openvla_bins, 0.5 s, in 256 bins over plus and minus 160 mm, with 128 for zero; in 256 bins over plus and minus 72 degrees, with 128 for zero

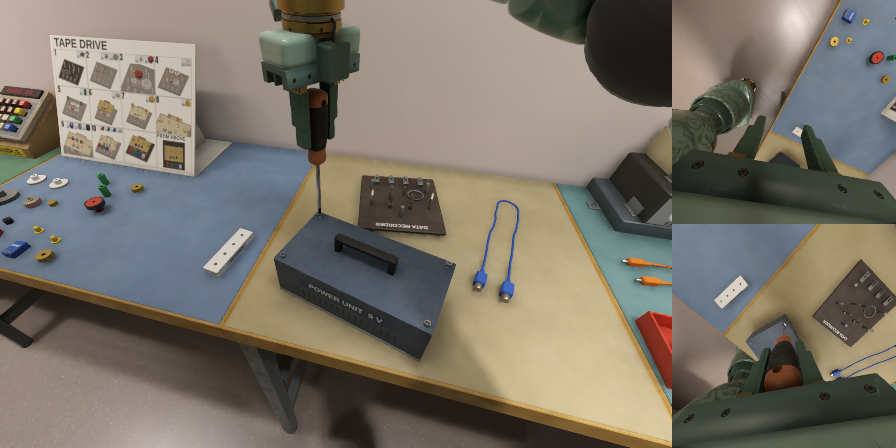R -28 -124 394, -1 73 69, 72 -47 51, 32. L -361 -65 260, 1 74 68, 0 -68 74, 50. Base. Head 0 43. Camera 1253, 0 -73 -68

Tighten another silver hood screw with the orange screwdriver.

129 128 129 127 203 199 0 128 128 128 128 128 128 117 128 128 128 128 128
